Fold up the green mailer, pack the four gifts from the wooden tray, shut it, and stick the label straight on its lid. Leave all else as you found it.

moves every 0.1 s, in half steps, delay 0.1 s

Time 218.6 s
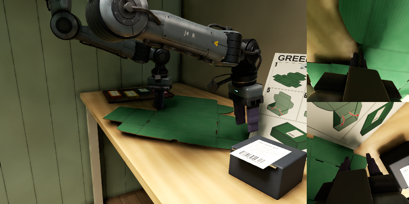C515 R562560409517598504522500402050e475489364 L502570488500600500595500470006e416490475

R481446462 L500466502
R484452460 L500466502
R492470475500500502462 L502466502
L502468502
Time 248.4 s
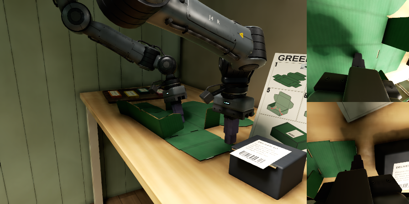C515 R548571397501600500553499415000e487480351 L520577454522593472537466414000e428484469

R519536488500514502500
R509530493
R500522498
R500516500
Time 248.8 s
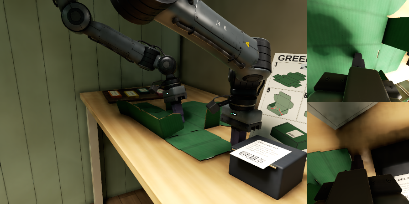C515 R551578396500600500548500412000e490479354 L520577454522593472537466414000e428484469

hold
hold
R497504508 L498512500
R497504516
R494502524 Le507498509
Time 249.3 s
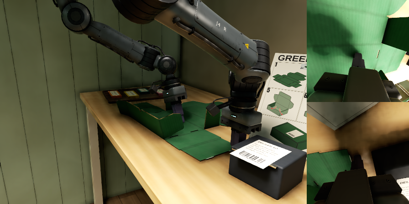C515 R551578396500600499548499412000e490479355 L520577454522594472537466414000e429484469

R493500530
R496492518500498500500
R497482512502496500500 L498512500
R495472512
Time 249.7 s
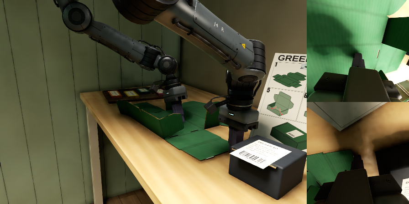C515 R551577399501600499548498412000e490479355 L520577455521594472537466414000e429484470

R493464515
R490452521
R486442527
R483440533
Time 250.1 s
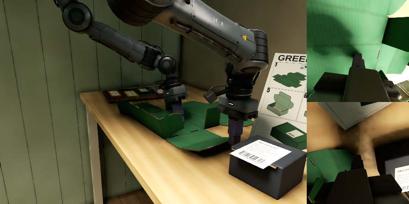C515 R550568401501600499549499413000e487481355 L520577455522594472537466413000e429484470

R479444536
R476450542
R474454544
R472460548
